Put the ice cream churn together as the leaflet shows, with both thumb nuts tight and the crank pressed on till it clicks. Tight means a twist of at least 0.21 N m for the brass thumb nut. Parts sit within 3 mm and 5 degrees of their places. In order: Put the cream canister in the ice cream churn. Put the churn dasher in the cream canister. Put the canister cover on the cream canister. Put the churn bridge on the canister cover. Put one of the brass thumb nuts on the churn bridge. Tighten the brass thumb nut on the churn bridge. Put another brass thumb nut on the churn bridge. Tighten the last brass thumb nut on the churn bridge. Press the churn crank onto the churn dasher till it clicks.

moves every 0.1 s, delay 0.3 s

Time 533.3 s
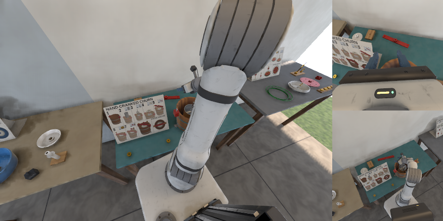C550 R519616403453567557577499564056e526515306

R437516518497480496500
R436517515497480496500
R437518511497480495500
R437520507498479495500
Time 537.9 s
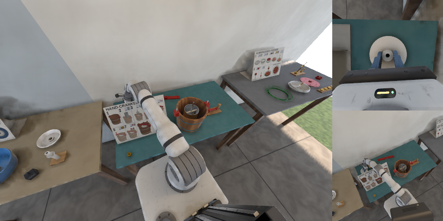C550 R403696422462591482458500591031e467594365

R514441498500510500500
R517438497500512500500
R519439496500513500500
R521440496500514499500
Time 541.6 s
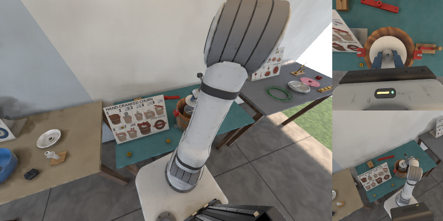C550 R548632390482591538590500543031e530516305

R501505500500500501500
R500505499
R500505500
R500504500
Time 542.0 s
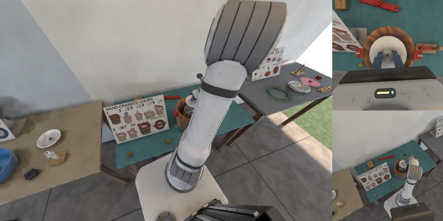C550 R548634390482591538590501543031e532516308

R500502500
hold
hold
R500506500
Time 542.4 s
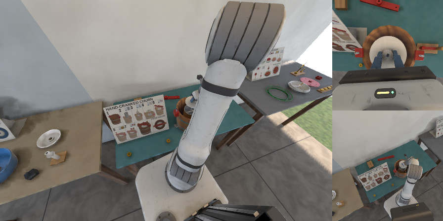C550 R548636390481591537590501543031e532517309

R500514500
R500525500
R500532499500500499500
R500532499
R500527499
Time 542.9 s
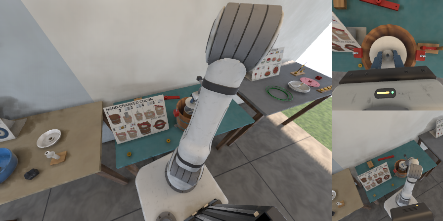C550 R548640390481591538590501543031e534518313

R500520499
R501513499
R500506500
hold
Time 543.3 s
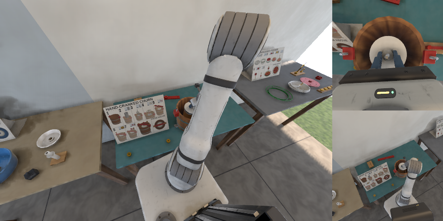C550 R548653390482591537590500543031e538523322

hold
hold
R500500499500500500521
hold
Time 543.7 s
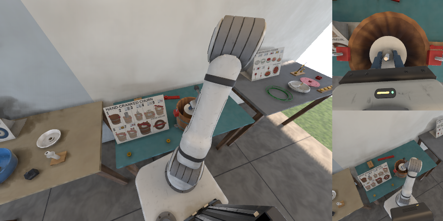C550 R548656390482591538590500543031e539523324

hold
hold
hold
hold
hold
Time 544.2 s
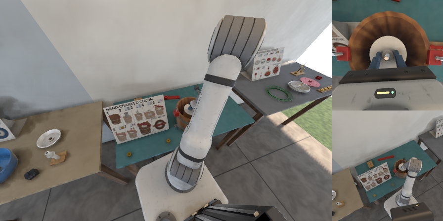C550 R548656390482591538591500543048e539523324

hold
R500495500
R500489501
R500480501
R498473503
R493472511501501501500
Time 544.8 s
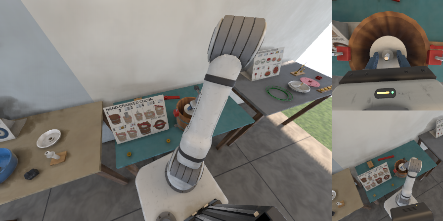C550 R548654390482591538591500543052e538522322

R486477521502501501503
R477485534503501502500
R470493543505501502500
R467503549506502502500
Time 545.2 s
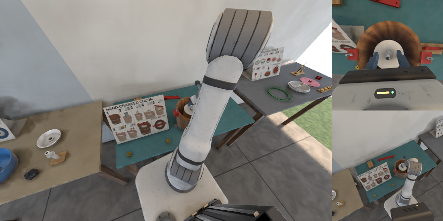C550 R546644394482590539591500542052e533519316

R466512550506503503500
R467520548506503503500
R470524545507502503500
R474525539506502502500
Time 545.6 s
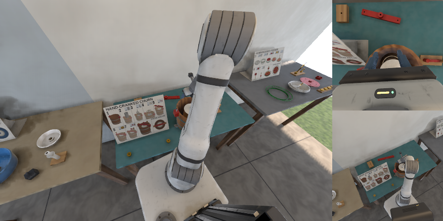C550 R534642412480587545592500540055e530524327

R477525534506502502500
R479525532506502502500
R480527531506502502500
R479530532506502502500
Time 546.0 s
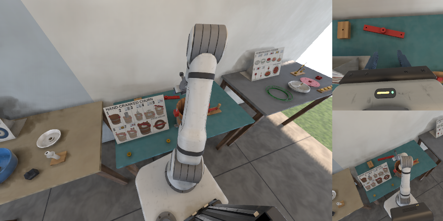C550 R521652430479582553593500537055e526533343

R478534533506502502500
R477539535506502501500
R478543534505502501500
R483543527504502501500
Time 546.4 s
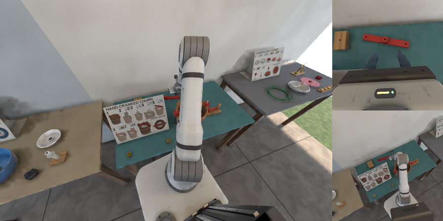C550 R511664444478577560594501534055e522546356

R489538518504502501500
R495528509
R498518503502501500500
R500509500
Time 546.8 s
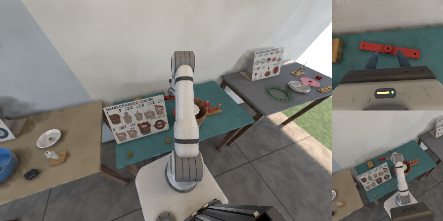C550 R503682457478573565595500532055e517563369

hold
R501500500
hold
R500500501
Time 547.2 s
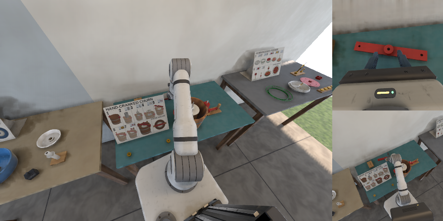C550 R502689458479571567595500530055e516568371

R499502503
R498504507
R497510513
R496514517500500501500
R496517515
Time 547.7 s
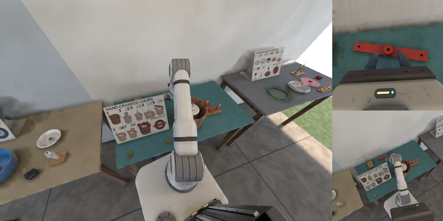C550 R502689460479571567595500531055e516569372

R497516511501500500500
R498512506
R499508503
R500503501
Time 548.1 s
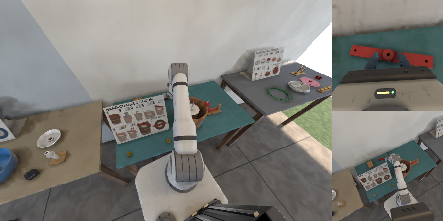C550 R500696466478571567595501531055e515578375

hold
hold
R500500500500500500460
R500500500500500500460
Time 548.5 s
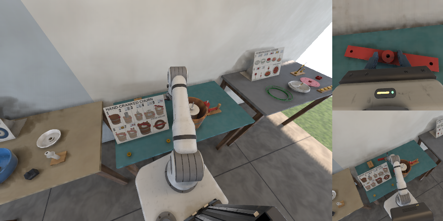C550 R500699467478570568595500531055e515580376

R500500500500500500460
R500500500500500500460
R500500500500500500461
hold
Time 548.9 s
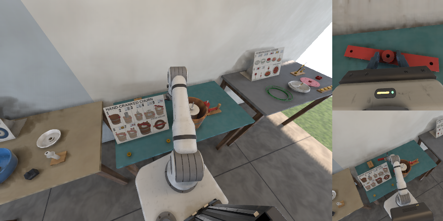C550 R499699467478570568595500531039e515580376

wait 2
R500494500
R501486499
R502472498500499500500
R504459495
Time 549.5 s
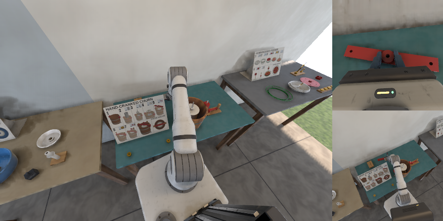C550 R500698467478571567595500531034e515579376

R508449488500498500500
R511444481500497500500
R515443476501497501500
R516444474501497501500
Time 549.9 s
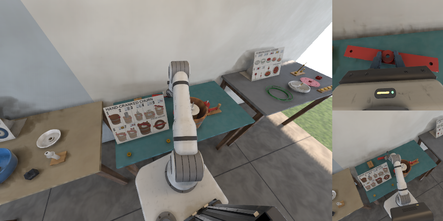C550 R501683464477571567595500532034e517566370

R517445473500497500500
R517445473500497500500
R518445472500496500500
R520447470500496500500
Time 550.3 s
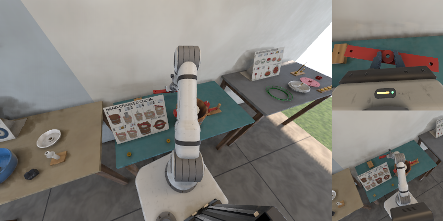C550 R508659453474570566593500537034e522546356

R521449467500496500500
R523452464500496500500
R525457461500496500500
R527463458500496500500
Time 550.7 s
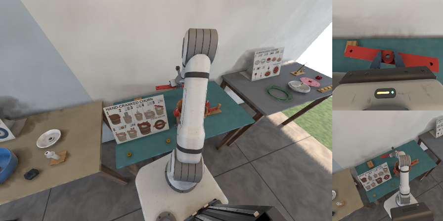C550 R516637441470570565591500542034e526530338

R530471454500496500500
R532479451500497500500
R533489449500497500500
R533497448500497500500
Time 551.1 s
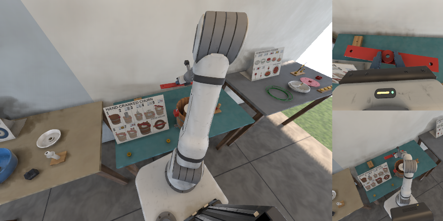C550 R528622423467570563588500547034e529519318

R531506451500497500500
R528514456500497500500
R521521468
R513525480499499500500
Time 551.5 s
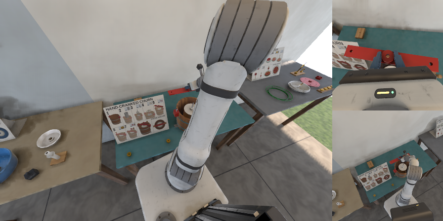C550 R541620401464570561586500551034e531515305

R506523490
R502516496
R500508499
hold
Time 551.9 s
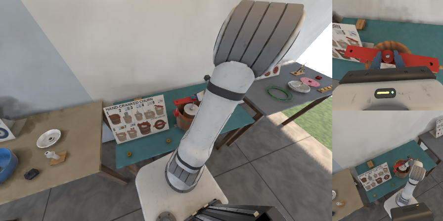C550 R548630391463571560585500553034e536517306

hold
hold
R501500499501499501500
R500502498
R500504498500499500500
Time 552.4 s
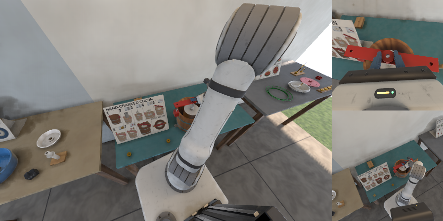C550 R548632391463571560585500553034e537517308

R500504499
R500504500
R501505500
R500505499
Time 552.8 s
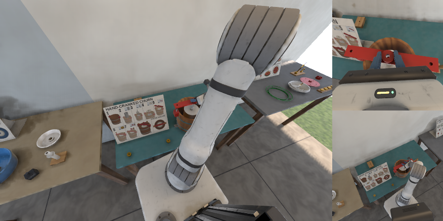C550 R548634390462571560584500554034e539518309

R500505499
R500505500
R500505500
R500504500
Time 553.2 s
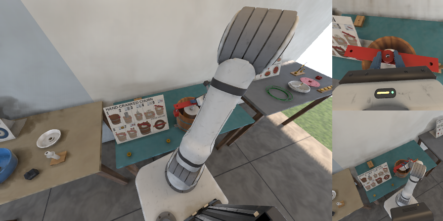C550 R548636390462571560584500554034e540519311

R500504499
R500505499
R500505500
R500505500
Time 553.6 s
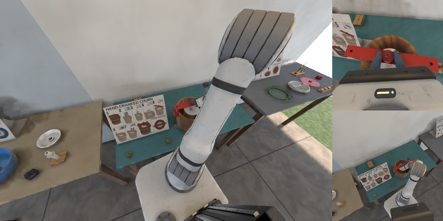C550 R548639390462571560584500554034e541520313

R500504499
R500505499
R500505500
R500505500
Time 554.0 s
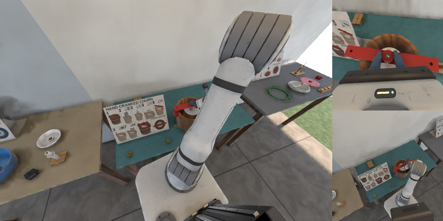C550 R548641390462571560584500554034e543521315

R500504500
R500504500
R500505500
R499505499
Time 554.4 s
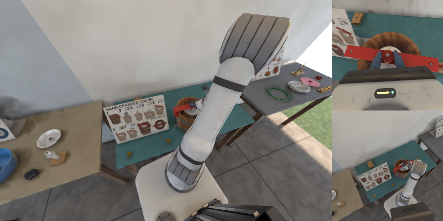C550 R548644390462571560584500554034e544522317

R500505499
R500504500
hold
hold
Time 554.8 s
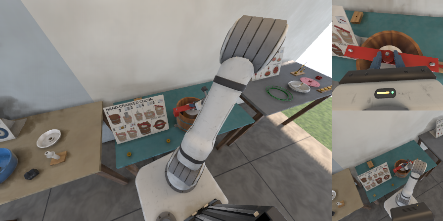C550 R548646390462571560584500554034e545523319

R500499500
hold
hold
hold
R500500500500500500519
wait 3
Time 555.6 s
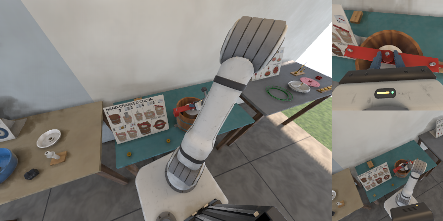C550 R548646391462571560584500554034e545523319

hold
hold
hold
hold
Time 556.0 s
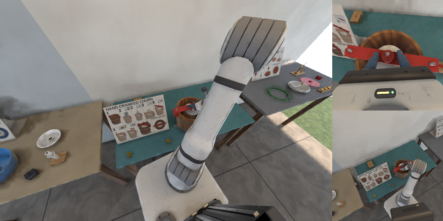C550 R548646391462571560584500554053e545523319

R500494500
R500488500500499500500
R498480499499497500500
R495475497497493499500
R484474493495485497500
R473479489494477494497
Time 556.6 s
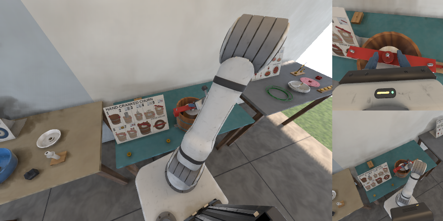C550 R548642390461571559583500555053e543521316

R466488486493471492500
R463495484492468490500
R464500484493467489500
R465504484495467488500
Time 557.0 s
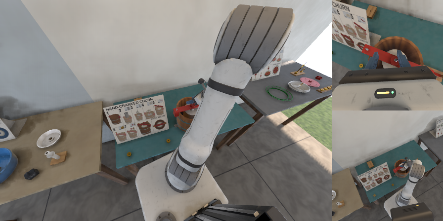C550 R537633386452579539562500578050e535517310

R468509485496467488500
R471512486497467488500
R473514487500467487500
R473515488502466487500
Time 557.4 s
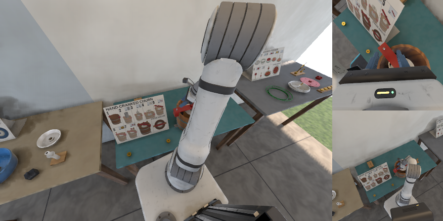C550 R522635379456590508518500598050e529517311

R473517488503467488500
R474520490504467488500
R474521491506467488500
R473522491507468489500
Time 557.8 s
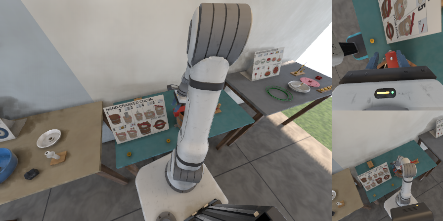C550 R511641374475597492468499595050e521518315

R473523492507472492500
R475521494507476494500
R482516495505484496500
R488510496503490498500
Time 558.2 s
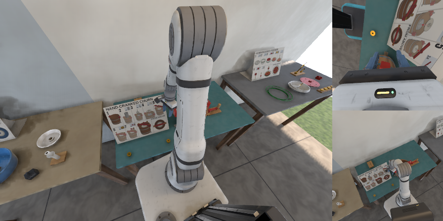C550 R499651371495600495429500570050e512519318

R494505498
R498501500501499500500
R500500500
hold
